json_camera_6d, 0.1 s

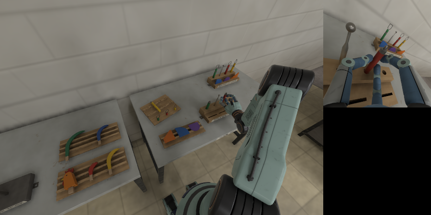R 437 -64 867, -7 -65 76, 100 -7 3, 18, tips 0 -20 147, 14 8 145, -14 8 145. Base. Camera 720, 0 -64 -76
{"arm": {"position": [0.437, -0.064, 0.867], "rotation": [-0.036, -0.758, -0.651, 0.997, -0.075, 0.032], "gripper": 0.018, "thumb": [0.000, -0.020, 0.147], "index": [0.014, 0.008, 0.145], "middle": [-0.014, 0.008, 0.145]}, "base": [0.000, 0.000, 0.000]}

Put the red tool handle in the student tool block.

{"arm": {"position": [0.437, -0.061, 0.871], "rotation": [-0.045, -0.827, -0.561, 0.996, -0.077, 0.034], "gripper": 0.003, "thumb": [0.000, -0.014, 0.144], "index": [0.014, 0.005, 0.145], "middle": [-0.013, 0.004, 0.144]}, "base": [0.000, 0.000, 0.000]}
